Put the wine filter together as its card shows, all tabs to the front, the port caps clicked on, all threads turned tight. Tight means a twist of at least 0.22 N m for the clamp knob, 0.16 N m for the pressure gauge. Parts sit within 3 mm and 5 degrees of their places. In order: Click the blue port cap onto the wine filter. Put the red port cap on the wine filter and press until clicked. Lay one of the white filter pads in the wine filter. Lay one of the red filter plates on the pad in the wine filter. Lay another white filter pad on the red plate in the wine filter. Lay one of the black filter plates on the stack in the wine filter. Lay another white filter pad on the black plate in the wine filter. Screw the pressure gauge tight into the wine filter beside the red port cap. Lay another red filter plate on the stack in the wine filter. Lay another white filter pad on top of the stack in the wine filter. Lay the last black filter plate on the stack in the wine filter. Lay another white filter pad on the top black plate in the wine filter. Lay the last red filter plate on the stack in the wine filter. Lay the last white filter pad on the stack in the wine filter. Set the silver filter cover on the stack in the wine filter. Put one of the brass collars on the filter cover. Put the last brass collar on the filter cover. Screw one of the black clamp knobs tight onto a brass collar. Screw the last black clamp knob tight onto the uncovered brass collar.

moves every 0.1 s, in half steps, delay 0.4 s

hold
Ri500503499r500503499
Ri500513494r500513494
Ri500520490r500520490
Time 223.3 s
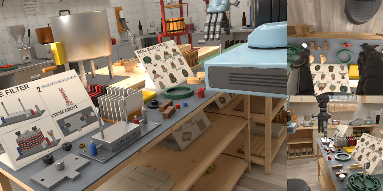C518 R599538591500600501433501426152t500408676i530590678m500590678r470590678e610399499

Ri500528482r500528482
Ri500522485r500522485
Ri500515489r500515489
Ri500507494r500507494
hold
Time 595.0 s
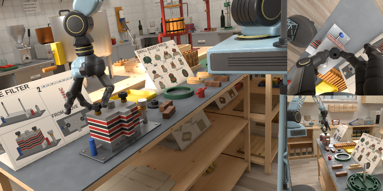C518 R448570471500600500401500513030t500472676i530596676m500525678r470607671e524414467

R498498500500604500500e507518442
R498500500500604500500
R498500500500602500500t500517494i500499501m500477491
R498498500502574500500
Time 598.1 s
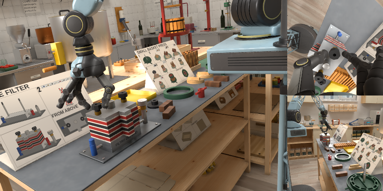C518 R448570471500600501401500515044t500465676i530623658m500532678r470621660e524414464

R502500500500396500500
R502500502498396498500
R502500502498402500500
R500500500500438500500
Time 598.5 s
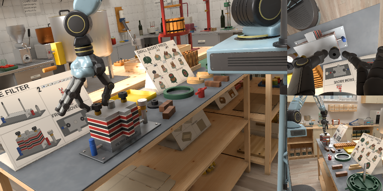C518 R448570471500600501417500444044t500465676i530625657m500532678r470623659e523413474

R500500500500476500500
R500500498
hold
Rt500502500m500498500r500501499
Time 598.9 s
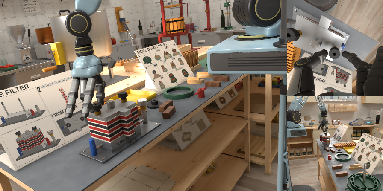C518 R448570471500600500477500403044t500465676i530625657m500532678r470623658e522412485

R502498500500502500500t500505500m500495500
R500500500500504500500m500495500
R500500500500504500500t500505500m500495500r500502498
R500500500500508500500t500501500m500495500
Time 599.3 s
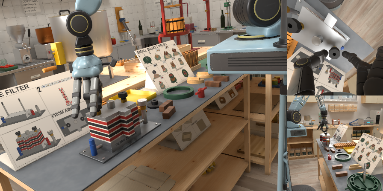C518 R448570471500600500488500401044t500465676i530625657m500532678r470623658e521413486

R500500500500526500500t500503499m500496499r500502498
R500500500500546500500t500509497i500495504m500487495r500499500
R500500500500568500500t500515495i500493506m500479492r500496504e505498462
R500498500500584500500t500519494i500493506m500473489r500493506
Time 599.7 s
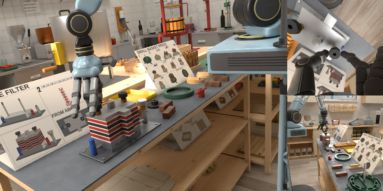C518 R448570471500600500486500401036t500469676i530625657m500528678r470622659e521413486

R500498498500590500500t500520493i500492506m500471488r500493505
R500498498502590500500t500521492i500492506m500470487r500493505
R500498498502578500500i500492506r500493505
R500498498500566500500i500492505r500493505
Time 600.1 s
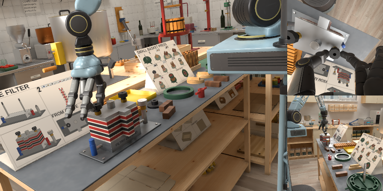C518 R448570471500600500457500410031t500470675i530621660m500525677r470618663e522413482

R500498498500558502500i500492505
R500498498500556500500i500492505r500498501
R500498498500556500500i500492504r500501499
R498498498500556500500e505504464
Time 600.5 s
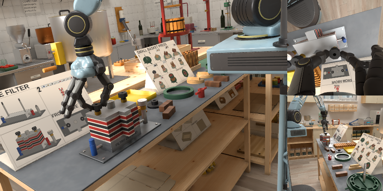C518 R448570471500600501413501452030t500471675i530612667m500524677r470611668e523413473

R498498498500558500500i500496502r500498501
R499498496502558500500i500495502r500496502
R498498498500556500500
R499498496500556500500r500496502
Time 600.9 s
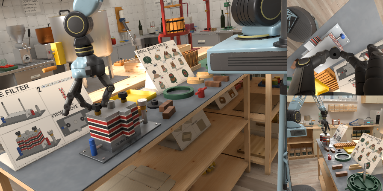C518 R448570471500600500401500486030t500471675i530604672m500524677r470606672e524413469

R499498496500558500500r500496502
R499498496500558500500
R498498498500558500500r500496502
R498498498500558500500
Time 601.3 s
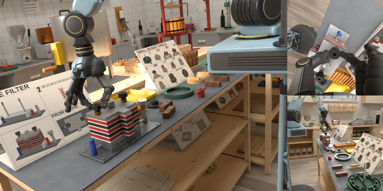C518 R448570471500600500405500531030t500471675i530596676m500524677r470603673e524414462

R499498496500558500500
R499498496500554500500r500498501
R496498497500542500500e506508471
R497498495500530500500
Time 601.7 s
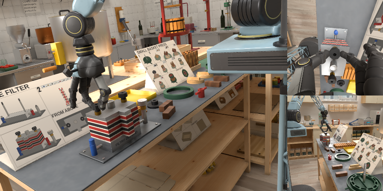C518 R448570471500600500425500566030t500471675i530595676m500524677r470600674e525416457

R497496495500522500500
R500500500500492500500
hold
hold
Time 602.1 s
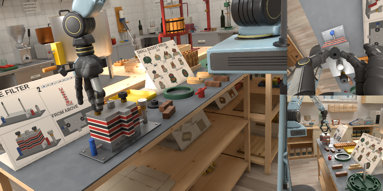C518 R448570471500600500451500587030t500471675i530595676m500525677r470598675e526417452

hold
hold
R500500500500508500500
R500500500500514500500
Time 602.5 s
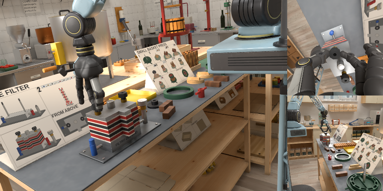C518 R448570471500600500454500589030t500472675i530595676m500524677r470597676e526417451

hold
R500500500498504500500
hold
hold
R500498500t500515495m500477491r500499500
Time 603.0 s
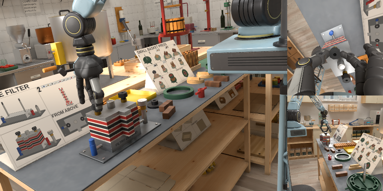C518 R448570471500600501458499591030t500472675i530595676m500525677r470597676e526418450

Rt500505499m500492498
R500496500t500499500m500500501r500501500
Rm500501500r500501500
R500496500t500499500
R500494502m500500499
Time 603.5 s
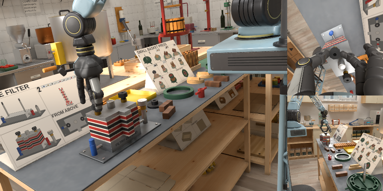C518 R448570471500600500460500592030t500471675i530595676m500525677r470597676e526418450

R500480502t500497499m500501499
R500462502t500493500i500510495m500508500r500509495
R502440500t500488500i500519489m500512500r500515491
R502426500i500520488m500511501r500520487
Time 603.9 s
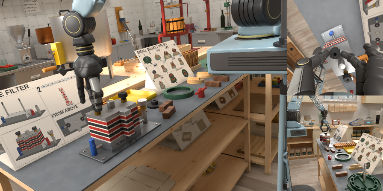C518 R448570471500600500461500592035t500469675i530595676m500528678r470597676e526417451

R500414500t500493500i500519487m500507500r500518487
R500410500i500513491r500513490
R500418502t500499501i500508493
R500432500i500504496r500504496
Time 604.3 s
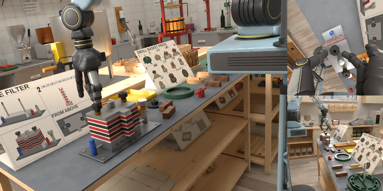C518 R448563471500600500461500592046t500464675i530603672m500533678r470604672e530414451

R500452500i500502498e522486500
R500470500
R500486500
R500494502
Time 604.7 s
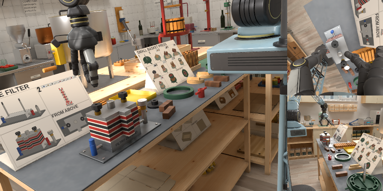C518 R448545472500600500461500592060t500457675i530622659m500540678r470622659e539406454

Rr500501500
hold
hold
hold
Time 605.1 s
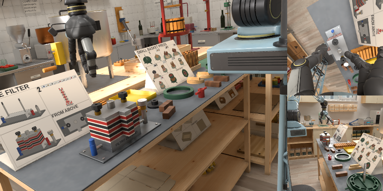C518 R448538471500600500461500592060t500457676i530624657m500540678r470624657e543404455

hold
hold
hold
hold
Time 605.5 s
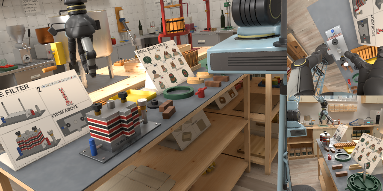C518 R448538472500600500461500592060t500457676i530624657m500540678r470625656e543404455

hold
hold
hold
hold
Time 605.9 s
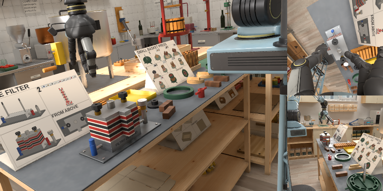C518 R448538472500600500461500592060t500457676i530624657m500540678r470625657e543404455

hold
hold
hold
hold
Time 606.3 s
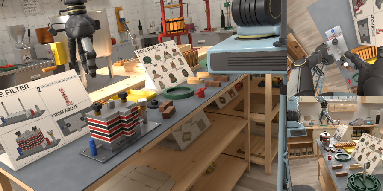C518 R448538472500600500461500592060t500457676i530624657m500540678r470625657e543404455

done
